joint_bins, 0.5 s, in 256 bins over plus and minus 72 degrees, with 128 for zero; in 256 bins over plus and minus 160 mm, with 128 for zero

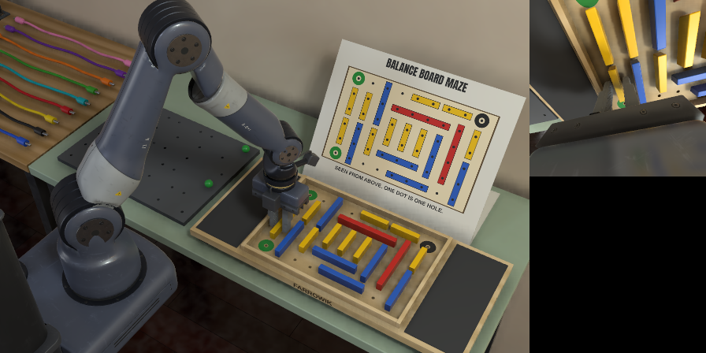R joints 32 38 105 0 38 -33, 380 -202 58, -1 0 -100, 1 -100 0, 21. Torso joints 525. Base. Camera -458 -754 1130, 60 42 -68, 56 -83 -2

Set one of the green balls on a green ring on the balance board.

126 122 128 128 134 130 44 128 128 128 128
